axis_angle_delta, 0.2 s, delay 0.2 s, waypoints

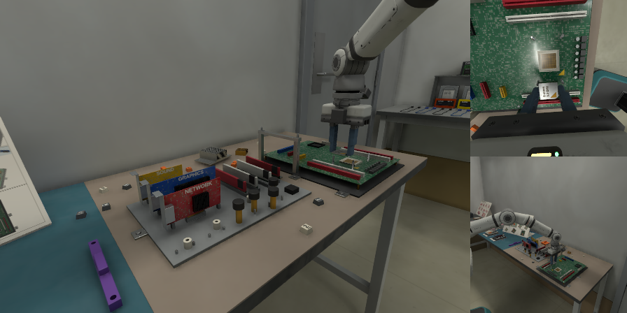R 750 -177 69, -1 0 -100, -93 -36 1, 38. Base. Camera 252 302 268, 90 -31 -32, -33 -94 -3

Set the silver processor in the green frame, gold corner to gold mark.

position: 1.4 -5.1 -2.3; rotation: 0.09 0.45 -0.89 1.1; gripper: 3.3
